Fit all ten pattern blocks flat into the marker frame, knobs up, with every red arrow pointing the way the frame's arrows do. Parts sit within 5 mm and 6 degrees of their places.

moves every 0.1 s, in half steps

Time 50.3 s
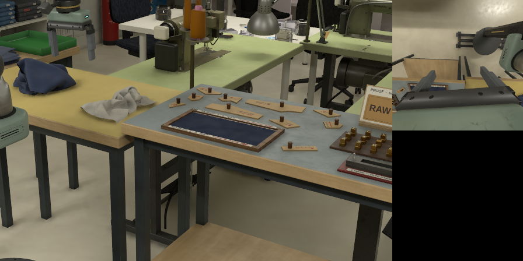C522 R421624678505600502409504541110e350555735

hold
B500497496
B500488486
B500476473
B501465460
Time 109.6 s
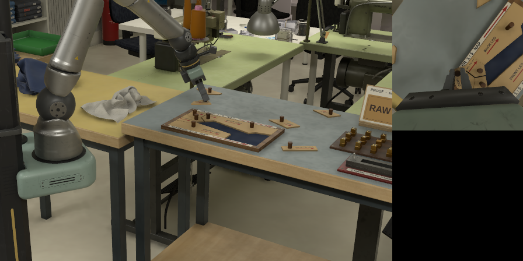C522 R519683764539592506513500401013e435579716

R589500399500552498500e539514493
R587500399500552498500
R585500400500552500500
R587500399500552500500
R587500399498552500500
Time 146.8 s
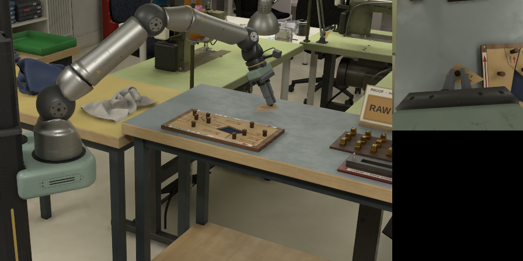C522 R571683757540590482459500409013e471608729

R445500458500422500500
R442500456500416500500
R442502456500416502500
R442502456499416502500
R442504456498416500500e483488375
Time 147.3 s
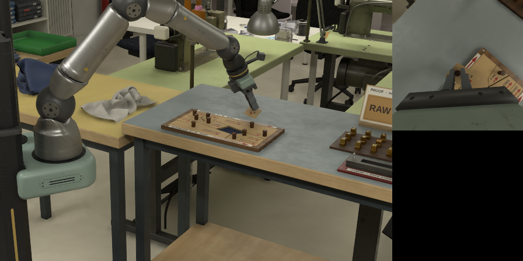C522 R555683745542590515536499407013e459590703

R442504456500416502500e491506366
R444502454500416502500
R444500456502414501500
R444500456502416501500
R449504457500424502500
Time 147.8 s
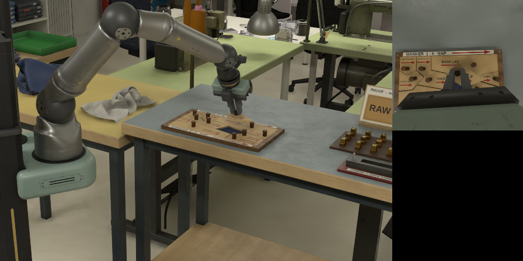C522 R539683733519590540592499460013e456596669

R455508465500436502500
R472516476500458502500
R485522487500478502500
R493526497500490502500
R500526498
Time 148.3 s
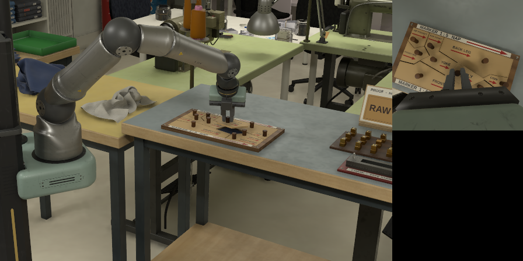C522 R533688729506589544599500487013e457604658

R500522500
R500516500
hold
hold
R500500500
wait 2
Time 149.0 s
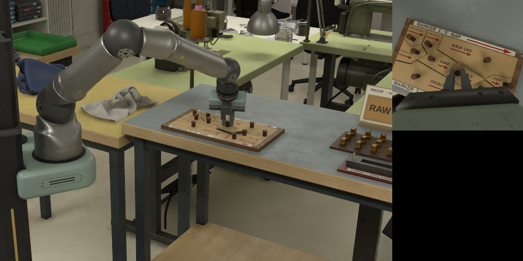C522 R533691729506590544599500487013e459605658

hold
R500502498498500500500
R500506498
R500506500
R500506500
R500506500
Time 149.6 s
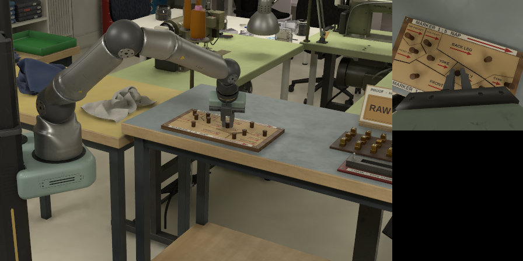C522 R533692728506590543599500487013e459605658

R500506500
hold
hold
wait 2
R502502500500500500511
hold
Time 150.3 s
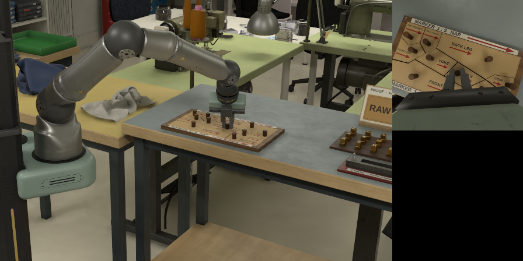C522 R533693728506590543599500487023e460606658

R500500500
hold
hold
hold
R500486500e497502495
R500468500e491494496
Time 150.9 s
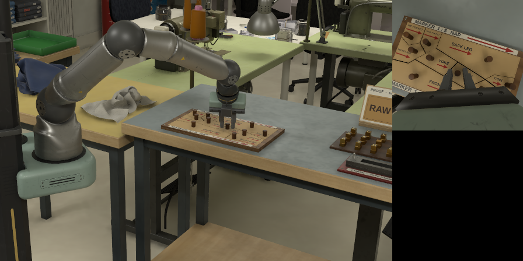C522 R533692728506590543599500487024e459606657

R496450499
R487436499500500500526
R476428495
R466428494500498500540
R461438493500498502530
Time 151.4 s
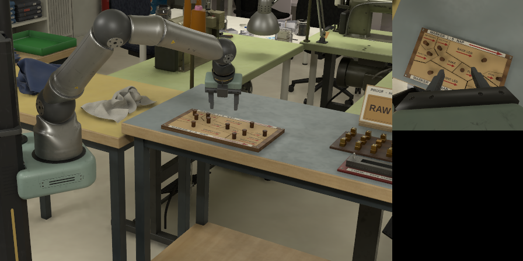C522 R528675728506590543599500487073e450597658

R461448491500500502537
R468464493
R477476497
R491490498
hold
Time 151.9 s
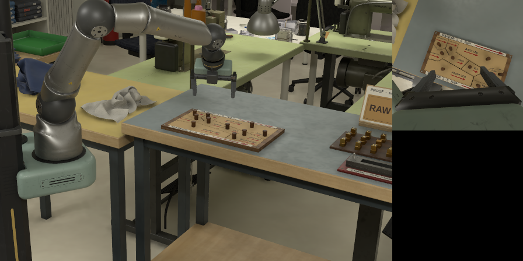C522 R521666726505590543599500487110e441592658

R500500500
hold
hold
hold
hold
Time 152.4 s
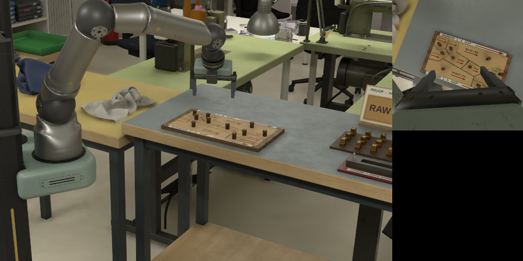C522 R521666726505590544599501487110e441592658

hold
hold
hold
hold
hold
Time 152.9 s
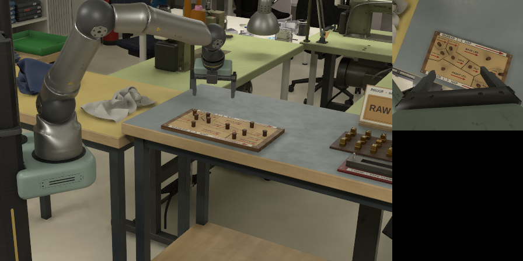C522 R521666726505590544599501487110e441592658

done
